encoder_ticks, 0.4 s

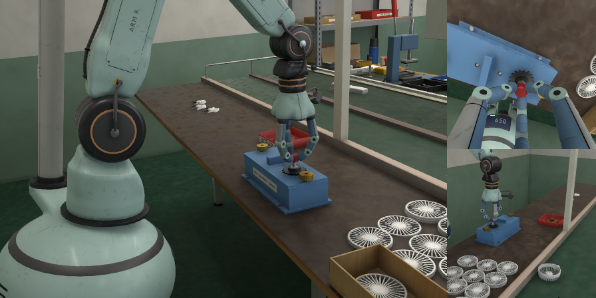R joints 13 5 123 3 41 97, 352 -83 111, 0 -1 -100, -37 -93 0, 16, tips 0 -17 146, 14 8 146, -13 8 146. Torso joints 155. Camera -306 -776 466, 53 78 -33, 82 -58 -7
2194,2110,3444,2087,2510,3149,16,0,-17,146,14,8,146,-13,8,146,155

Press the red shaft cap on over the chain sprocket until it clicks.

2194,2116,3447,2089,2502,3147,1,0,0,137,-7,-4,133,7,-4,133,155
